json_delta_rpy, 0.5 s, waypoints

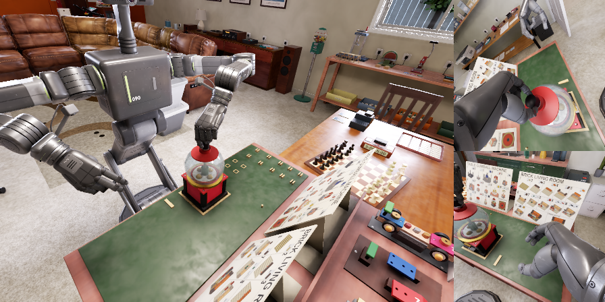R 414 -292 241, -4 54 -84, 100 9 0, 49, tips 15 15 125, 24 79 126, 6 79 126, -10 40 66, -22 39 59. L 473 -8 269, 0 0 -100, -23 97 0, 12, tips 14 -28 124, 16 -65 125, 7 -45 63, -10 -42 56, -22 -42 51. Base. Camera 918 -409 680, -53 61 -59, 72 69 7

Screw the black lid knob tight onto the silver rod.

{"right": {"position": {"x": -0.2, "y": 0.2, "z": 0.2}, "rotation": {"roll": -0.1, "pitch": 0.0, "yaw": 0.0}, "thumb": {"thumb_x": -0.1, "thumb_y": -0.1, "thumb_z": 0.0}, "index": {"index_x": 0.0, "index_y": 0.1, "index_z": 0.0}, "middle": {"middle_x": 0.0, "middle_y": 0.1, "middle_z": 0.0}, "ring": {"ring_x": -0.1, "ring_y": 0.1, "ring_z": -0.5}, "little": {"little_x": 0.3, "little_y": -0.1, "little_z": 0.0}}, "left": {"position": {"x": -0.5, "y": 0.4, "z": -0.1}, "rotation": {"roll": -0.2, "pitch": 0.2, "yaw": -59.1}, "grip": 0.00, "thumb": {"thumb_x": 1.3, "thumb_y": -19.0, "thumb_z": -5.9}, "index": {"index_x": 2.6, "index_y": 20.9, "index_z": -7.2}, "middle": {"middle_x": 0.0, "middle_y": -0.1, "middle_z": 0.0}, "ring": {"ring_x": -0.5, "ring_y": 0.5, "ring_z": 0.7}, "little": {"little_x": 0.4, "little_y": 0.0, "little_z": -0.1}}, "base": {"forward": 0.1, "left": 0.0, "turn_left": 0.0}}
